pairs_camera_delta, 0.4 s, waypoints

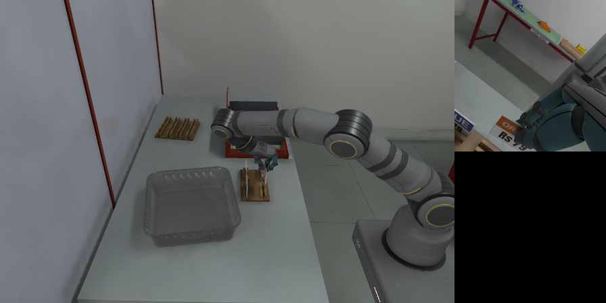R 113 45 1053, 7 70 71, 100 -3 -6, 0, tips 13 33 105, 21 43 106, 6 45 106. Base. Camera 731, 0 -83 -55

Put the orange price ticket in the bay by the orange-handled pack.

position x=-1 y=+1 z=-1 rotation rx=-0.3 ry=+0.4 rz=+0.2 thumb thumb_x=+1 thumb_y=+7 thumb_z=-3 index index_x=-1 index_y=-4 index_z=-1 middle middle_x=+0 middle_y=-3 middle_z=-1 | base forward=-10 left=-40 turn_left=+0.0
